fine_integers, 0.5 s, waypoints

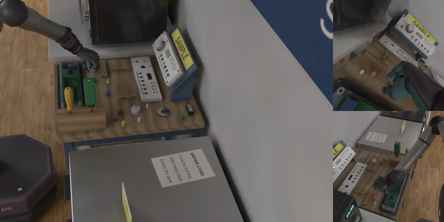R 505 -89 44, 0 0 -100, 100 -6 0, 9, tips 15 29 125, 16 63 125, 6 44 74, -10 40 66, -21 39 60. Base. Camera 345 -1742 1209, 24 72 -65, 96 -27 5
50467,-8862,4434,22869,21469,-8,908,1520,2935,12475,1560,6333,12515,612,4353,7418,-1021,4008,6632,-2136,3885,5977,0,0,0

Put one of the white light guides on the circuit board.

56819,-14194,4743,22874,21485,2,873,1527,2898,12453,1511,6303,12548,606,4341,7443,-979,4012,6610,-2099,3875,5995,0,0,0
